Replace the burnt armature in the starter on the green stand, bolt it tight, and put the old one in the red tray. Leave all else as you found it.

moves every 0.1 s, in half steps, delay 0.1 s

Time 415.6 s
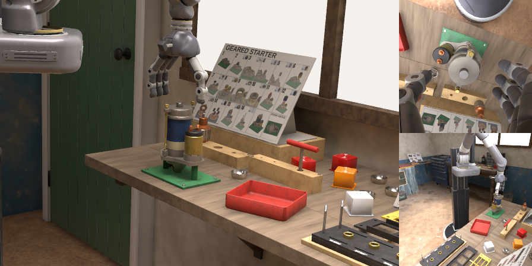C515 R494593714500600500420500560117t500426676i530565678m500566678r470566678e475449651

R505534504500530500500t500508499i500495500m500489500r500489500
R503542503500524500500t500509500i500495500m500495500r500495500
R502540501500514500500t500510500i500496500m500496500r500497500
R502532501500508500500t500511500
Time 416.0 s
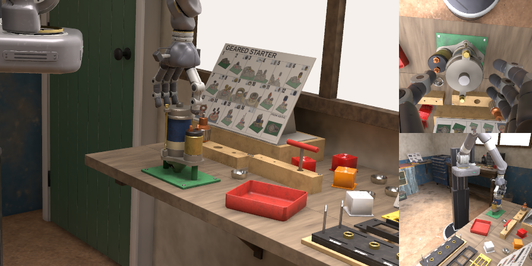C515 R495602715499600500435500576097t500436676i530556678m500555678r470555678e478454658

R500528500t500503500i500497500m500496500r500496500
R498526499m500499500r500498500
R500520500t500503500i500496500m500497500r500497500
R500514500t500505500i500495500m500495500r500495500
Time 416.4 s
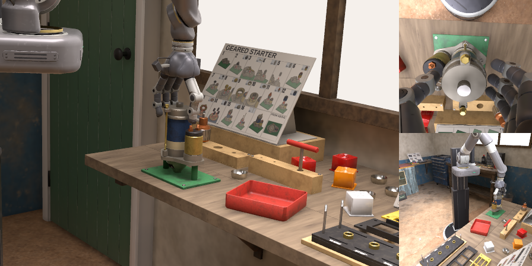C515 R495607715499600500436500577090t500440676i530554678m500553678r470553678e480457660

R500512497i500495500
R500512497t500507500i500495500m500495500r500495500
R501510498t500505500
R503510500t500507500i500495500m500496500r500496500
